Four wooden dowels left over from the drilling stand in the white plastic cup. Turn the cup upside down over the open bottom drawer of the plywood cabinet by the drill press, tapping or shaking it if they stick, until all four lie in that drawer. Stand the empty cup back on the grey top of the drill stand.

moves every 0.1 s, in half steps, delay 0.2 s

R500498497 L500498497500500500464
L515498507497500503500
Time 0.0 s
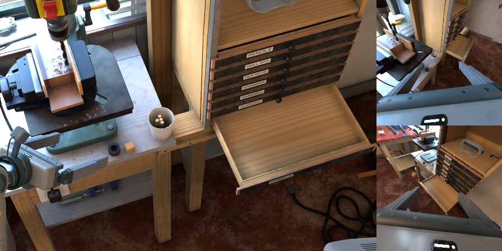C558 R630782441432564536546499589128e727797382 L452800420554560560582479447128e422816317

L540496522490500507500
L573502539487500510500
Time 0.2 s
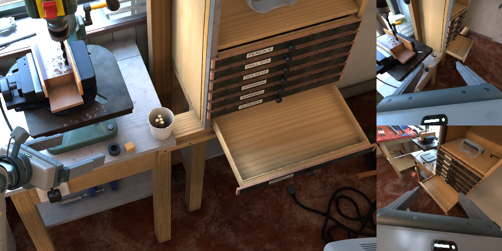C558 R630782441432564536546499589128e727797382 L452800420553560559582479447092e422816318

L599514549484498512500
L610532552488494511500
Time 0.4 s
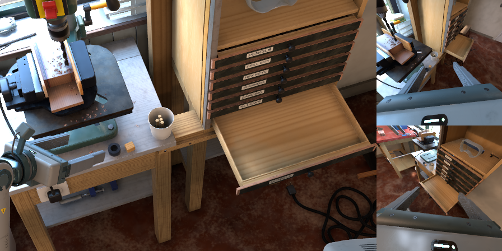C558 R630782441432564536546499589128e727797382 L457800423552563557583479448092e423815322

L613552549497490508500e535534560
L605574541506486503500e542564529
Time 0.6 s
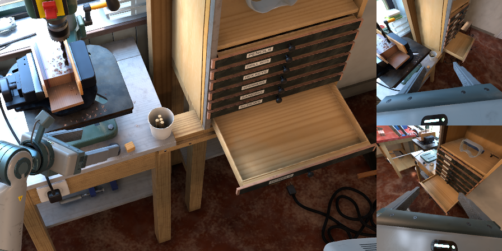C558 R630782441432564536546499589128e728796382 L466802428549568555584480450092e424814329

L594592535514482500500e545588498
L580606529521478499500e549606467
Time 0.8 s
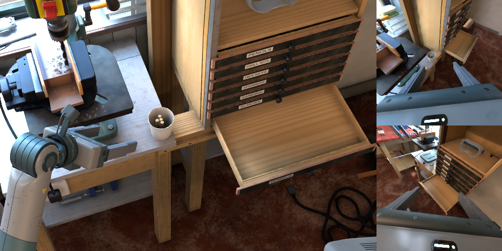C558 R630782441432564535546499589128e727797382 L474807432546568557586482452092e427818333

L567614527528476498500e558618448
L554620528533476497500e568628432
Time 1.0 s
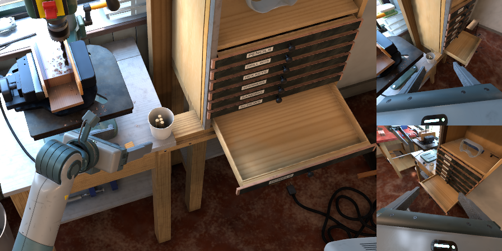C558 R630782441432564535546499589128e727797382 L481815434543566562589484457092e431825331

L543622531535474497500e582632424
L530622538537474498500e597634422
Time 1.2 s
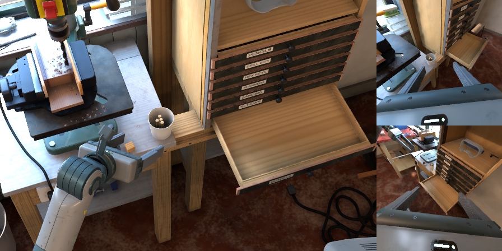C558 R630782441432564535546499589128e727797382 L486825437538560570591487461092e436835326

L520622544538472500500e614630425
L513620554540472501500
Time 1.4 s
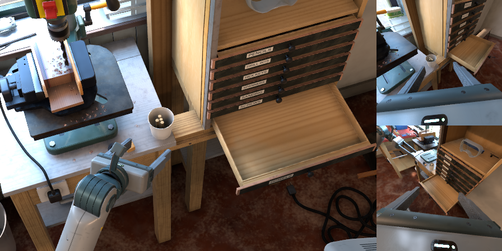C558 R630782441432564535546499589128e727797382 L489835440534553578594489467092e443846320

L507618565541470502500
L503608569537472504500
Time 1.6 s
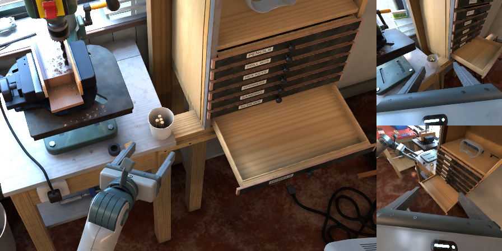C558 R630782441432564535546499589128e727797382 L490844444528544585596492473092e452856315

L501596568534472504500
L500576558527478505500
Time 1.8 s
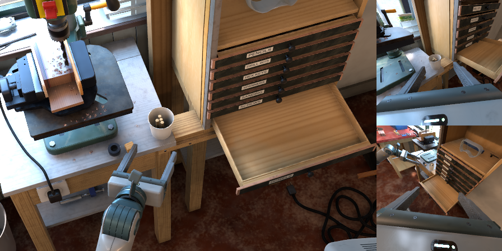C558 R630782441432564535546499589128e727797382 L491853450521535592598495480092e463864312

L502558545521482505500e616552506
L499536531515486505500e590536508
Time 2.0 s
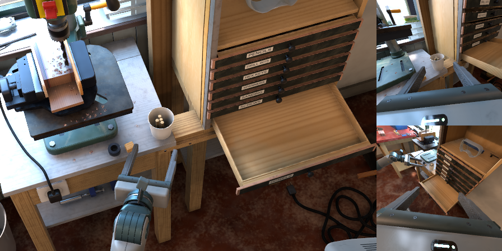C558 R630782441432564535546500589128e727796382 L491860455514527595599498486092e473870311

L500520517e562524507
L498508507e530510505
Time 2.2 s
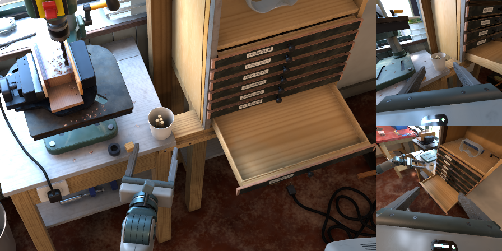C558 R630782441432564535546500589128e727796382 L491864458510523597599500489092e481873311

Le513504505
hold
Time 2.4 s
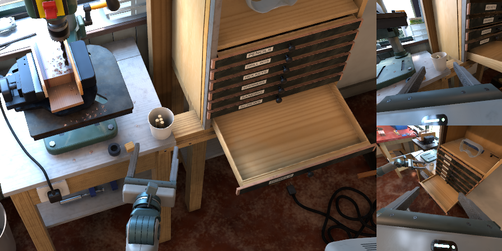C558 R630782441432564535546500589128e727796382 L491865459508521597600501491092e484874312

hold
hold
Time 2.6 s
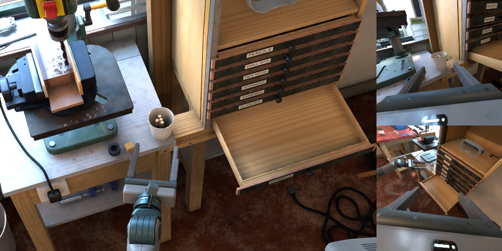C558 R630782441432564536546499589128e727796382 L491865459508521597600501492092e485874312

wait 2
L497494497
hold
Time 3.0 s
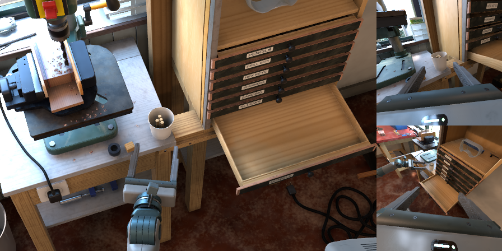C558 R630782441432564536546499589128e727796382 L491865459508521597600501492092e485874312

hold
hold
